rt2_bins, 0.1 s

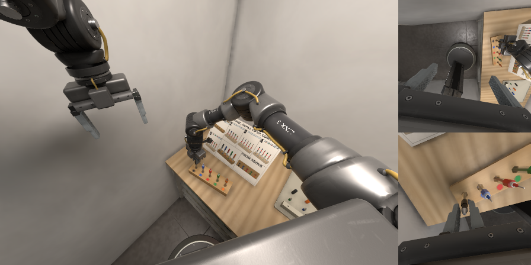R 536 -104 121, 1 -1 -100, -89 -46 0, 20. L 431 119 543, -8 -2 -100, 25 -97 0, 110. Base. Camera 128 -20 786, 67 -17 -72, -24 -97 0

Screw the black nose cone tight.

0 128 128 128 128 128 128 235 128 128 128 128 128 128 0 128 128 128
